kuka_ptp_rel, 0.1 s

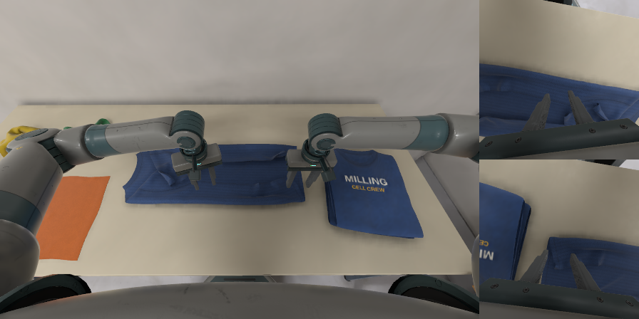R joints 73 46 -96 127 69 -83 82, 451 -203 882, 0 -1 -100, -1 100 -1, 57. L joints 62 34 -80 126 67 -98 107, 444 117 897, 0 0 -100, -31 95 0, 46. Torso joints 777. Base. Head 0 55. Camera 127 -1 1491, 57 0 -82, 0 -100 0

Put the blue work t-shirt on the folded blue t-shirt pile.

R: PTP_REL {A1 0.02, A2 -0.75, A3 -0.01, A4 -0.12, A5 0.00, A6 -0.20, A7 0.60}
L: PTP_REL {A1 -0.02, A2 0.08, A3 0.01, A4 0.06, A5 -0.01, A6 0.03, A7 -0.02}
SET_base({forward 0.0, left -4.6, turn_left 0.00})
